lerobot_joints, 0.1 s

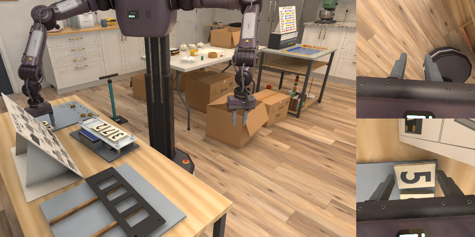R joints 70 49 -126 61 -39 10 -129, 458 -435 29, 0 0 -100, 87 -49 -1, 83. L joints 82 79 -124 85 -48 2 -68, 360 517 117, 0 0 -100, 26 -97 0, 34. Torso joints 851. Base. Camera 1335 485 618, -86 -22 -46, -24 97 -1
{"right_j1.pos": 70.4, "right_j2.pos": 48.5, "right_j3.pos": -125.9, "right_j4.pos": 61.5, "right_j5.pos": -38.6, "right_j6.pos": 9.8, "right_j7.pos": -128.8, "right_grip.pos": 75, "left_j1.pos": 82.4, "left_j2.pos": 79.2, "left_j3.pos": -124.1, "left_j4.pos": 85.4, "left_j5.pos": -48.0, "left_j6.pos": 1.7, "left_j7.pos": -67.5, "left_grip.pos": 31, "t1.pos": 850.7, "forward.pos": 0.0, "left.pos": 0.0, "turn_left.pos": 0.0}

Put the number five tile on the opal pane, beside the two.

{"right_j1.pos": 69.9, "right_j2.pos": 48.2, "right_j3.pos": -125.9, "right_j4.pos": 60.9, "right_j5.pos": -38.1, "right_j6.pos": 9.8, "right_j7.pos": -128.8, "right_grip.pos": 75, "left_j1.pos": 82.4, "left_j2.pos": 79.3, "left_j3.pos": -124.1, "left_j4.pos": 85.5, "left_j5.pos": -48.0, "left_j6.pos": 1.6, "left_j7.pos": -67.6, "left_grip.pos": 31, "t1.pos": 850.8, "forward.pos": 0.0, "left.pos": -0.1, "turn_left.pos": 0.0}
